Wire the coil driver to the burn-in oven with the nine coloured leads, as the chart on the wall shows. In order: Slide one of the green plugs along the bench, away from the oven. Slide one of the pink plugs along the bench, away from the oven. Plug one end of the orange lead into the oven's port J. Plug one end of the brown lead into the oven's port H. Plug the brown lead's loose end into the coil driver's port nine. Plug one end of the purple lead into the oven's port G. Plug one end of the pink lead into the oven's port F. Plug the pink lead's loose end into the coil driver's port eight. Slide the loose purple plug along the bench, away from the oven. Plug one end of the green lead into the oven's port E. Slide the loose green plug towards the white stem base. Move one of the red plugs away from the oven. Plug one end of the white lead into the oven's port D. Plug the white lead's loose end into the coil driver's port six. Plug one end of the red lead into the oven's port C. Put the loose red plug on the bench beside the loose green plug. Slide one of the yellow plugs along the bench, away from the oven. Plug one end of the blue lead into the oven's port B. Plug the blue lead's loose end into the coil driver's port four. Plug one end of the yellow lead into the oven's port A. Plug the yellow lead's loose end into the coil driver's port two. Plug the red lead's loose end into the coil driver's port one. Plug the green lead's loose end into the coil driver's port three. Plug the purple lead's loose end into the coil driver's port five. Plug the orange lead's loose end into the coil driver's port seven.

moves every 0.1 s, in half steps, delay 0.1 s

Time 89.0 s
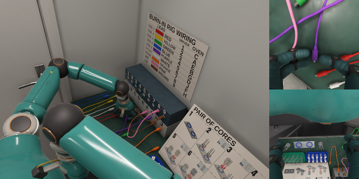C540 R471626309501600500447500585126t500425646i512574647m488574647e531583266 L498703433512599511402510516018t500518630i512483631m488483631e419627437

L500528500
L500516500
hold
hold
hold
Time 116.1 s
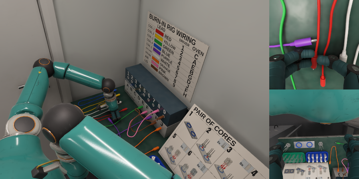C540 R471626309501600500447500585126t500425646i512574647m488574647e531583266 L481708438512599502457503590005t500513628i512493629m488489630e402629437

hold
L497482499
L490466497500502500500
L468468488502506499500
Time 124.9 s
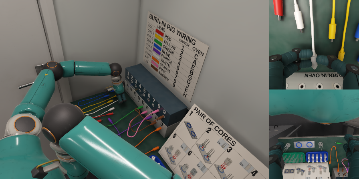C540 R471626309501600500447500585126t500425646i512574647m488574647e531583266 L489700466512599504454502589005t500512629i512490629m488490630e411633438

L555492454491502493500
L546500446491504493500
L540506459493502494500
L535508480494502496500
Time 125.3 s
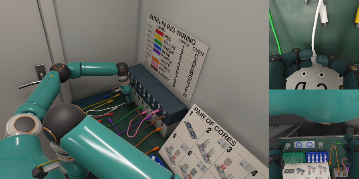C540 R471626309501600500447500585126t500425646i512574647m488574647e531583266 L500698457517598497457510589005t500512629i512490630m488490630e418635438

L521504494
hold
hold
hold
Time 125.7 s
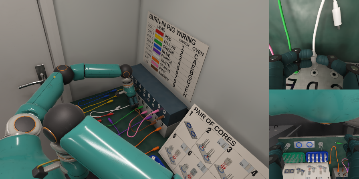C540 R471626309501600500447500585126t500425646i512574647m488574647e531583266 L505699454519598494457514589005t500512629i512490630m488490630e422636437

hold
hold
L503500501e506494500
L508500504498498501500
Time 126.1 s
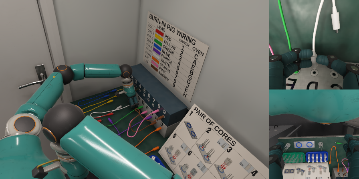C540 R471626309501600500447500585126t500425646i512574647m488574647e531583266 L505699454519598494457514589005t500512629i512490630m488490630e422636437

L510500505499498503500
L510500505
L510500505
L510500505
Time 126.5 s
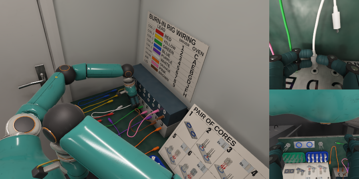C540 R471626309501600500447500585126t500425646i512574647m488574647e531583266 L507699455518598494457514589005t500512629i512490630m488490630e425636437

L510500505
L509500507
L511500507t500489493i500509496
L514500508t500488492i500510495m500512494
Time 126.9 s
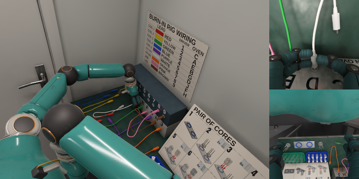C540 R471626309501600500447500585126t500425646i512574647m488574647e531583266 L509699456518598494457514589005t500512629i512490630m488490630e427637436

L514500510t500485491i500512494m500513493
L517498511i500512493
L520498514
L520498514m500514493
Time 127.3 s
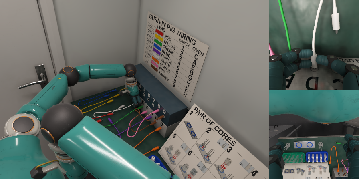C540 R470626308501600500447500585126t500425646i512574647m488574647e531583266 L509700456517598493457514589005t500511629i512489631m488489630e429637436

L517500511
L514500508
L508500505
L505500502
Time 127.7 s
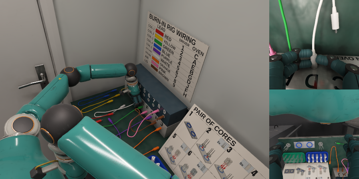C540 R470626308501600501447500585126t500425646i512574647m488574647e531583266 L510699457517598494457513589005t500511629i512489630m488489630e430638436

L502500499
L499500498
hold
hold
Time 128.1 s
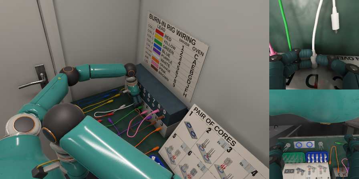C540 R471626309501600500447500585126t500425646i512574647m488574647e531583266 L510699457518598494457513589005t500511629i512490630m488490631e429637436

Lt500487491i500512494m500513493
Lt500490493i500508495m500509495
Lt500499498i500500498m500501498
Lt500505501i500495500m500495500
Lt500506501i500493501m500494500
Lt500506501i500494501m500494500
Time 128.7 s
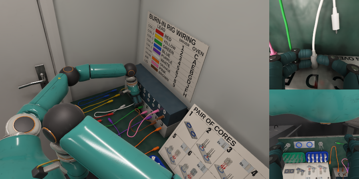C540 R471626309501600500447500585126t500425646i512574647m488574647e531583266 L510699457518598494457514589010t500514629i512487630m488487630e429637436

Lt500504500i500497500m500497500
Lt500501500i500499500
hold
L498484501t500499500
L491468499500496500500
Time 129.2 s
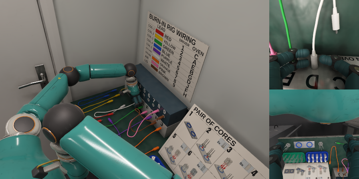C540 R471626309501600500447500585126t500425646i512574647m488574647e531583266 L510699457518598494457514589018t500518630i512483631m488483630e429637436

L469474497505486502500
L445492495507478506500
L428504495507470506500e433476508
L426508496507468506500
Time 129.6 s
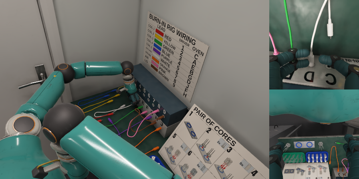C540 R471626309501600500447500585126t500425646i512574647m488574647e531583266 L504695456516599498448510585017t500518630i512483631m488483630e422634437

L438508495505474507500
L456508497504482505500
L478504498501490504500
L494502500
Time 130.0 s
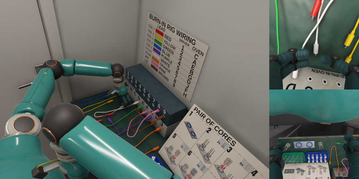C540 R471626309501600500447500585126t500425646i512574647m488574647e531583266 L490696456512599506432504573017t500518630i512483631m488483630e410630438

hold
L500500500
L500502500
L503516501500502500500
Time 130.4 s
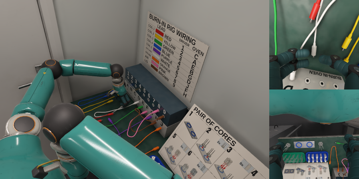C540 R471626309501600500447500585126t500425646i512574647m488574647e531583266 L489696456511599506431503572017t500518630i512483631m488483630e410630438

L507534502500504500500
L507542502
L503538501499502498500
L500532500
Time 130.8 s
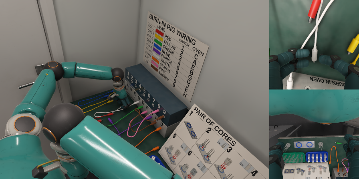C540 R471626309501600500447500585126t500425646i512574647m488574647e531583266 L490703456511599506432503574017t500518630i512483631m488483630e411633438

L500528500
L500518500
hold
hold
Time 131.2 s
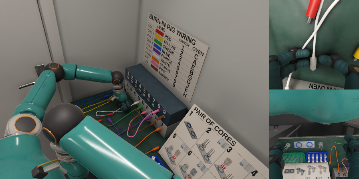C540 R471626309501600500447500585126t500425646i512574647m488574647e531583266 L490708456512599505433504574017t500518630i512483630m488483630e411635438

L500498500
L501492502500500500500
L507492506
L510496509501498502500
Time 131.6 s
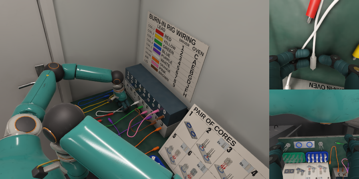C540 R471626309501600500447500585126t500425646i512574647m488574647e531583266 L490707456512599505433504574017t500518630i512483631m488483630e411635438

L508506505m500500501
L505510502
L501508502
hold
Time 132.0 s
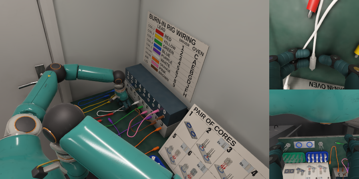C540 R471626309501600500447500585126t500425646i512574647m488574647e531583266 L492707457511599505432504573017t500518630i512484630m488483631e413635438

hold
Lt500496500i500503501m500505500
Lt500495500i500504501m500506500
Li500504501
Lt500496500i500505500m500506499
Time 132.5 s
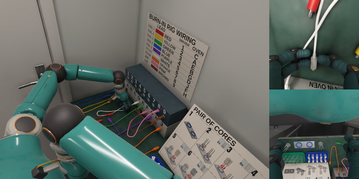C540 R471626309501600500447500585126t500425646i512574647m488574647e531583266 L492708457512599505432504573011t500514630i512485631m488487631e413635438

L499506503t500502500i500505500m500501499
Li500505500
L497508503i500505500
L497508503i500505500
